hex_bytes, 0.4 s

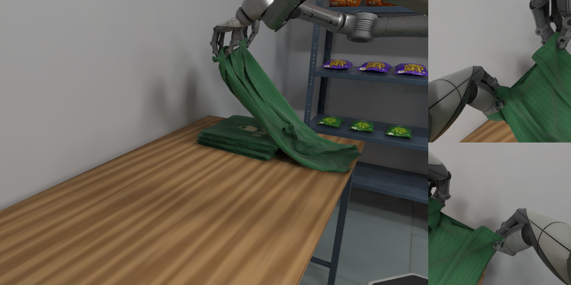R 126 102 1371, -19 98 11, -84 -22 50, 0, tips 17 43 135, 26 59 136, 7 58 137, -11 52 131. L 35 130 1216, -17 98 13, 78 22 -59, 1, tips 18 -46 132, 25 -63 135, 6 -64 136, -11 -57 132. Base. Camera 475, 0 36 93, 100 0 0

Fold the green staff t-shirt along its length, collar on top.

7FF91C86E7528107FEFEE8008008008008008008008008008008008007DD7288498AB80C7FAFFF800800800800800800800800800800800800800800800
